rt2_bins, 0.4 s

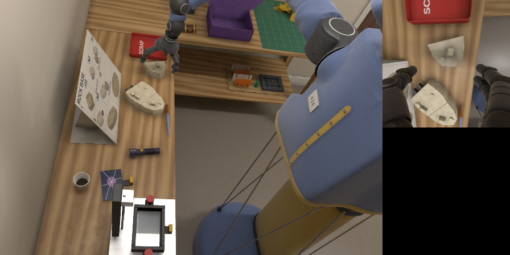R 552 -661 105, 17 -10 -98, -98 8 -18, 136, tips 0 -80 176, 15 78 178, -15 78 178. Base. Camera 722 578 1290, -20 -58 -79, -98 9 18

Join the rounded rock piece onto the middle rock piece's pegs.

0 134 91 128 144 157 176 28 128 128 128 128 128 128 128 128 128 128 128 128
